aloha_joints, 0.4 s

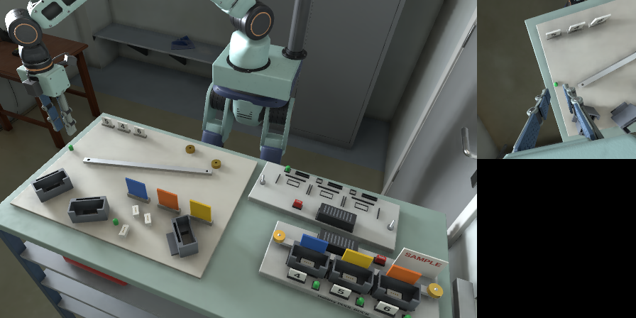R joints 41 47 -1 71 0 62 -39, 490 -399 981, -1 1 -100, 4 100 1, 34. Torso joints 406. Base. Camera 1070 284 1616, -69 -20 -70, -32 95 5
[0.708, 0.828, -0.011, 1.244, 0.008, 1.081, -0.678, 0.25, 0.406, 0.000, 0.000, 0.000]

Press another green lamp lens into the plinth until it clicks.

[0.705, 0.890, -0.009, 1.266, 0.011, 0.987, -0.676, 0.24, 0.406, 0.000, 0.000, 0.000]
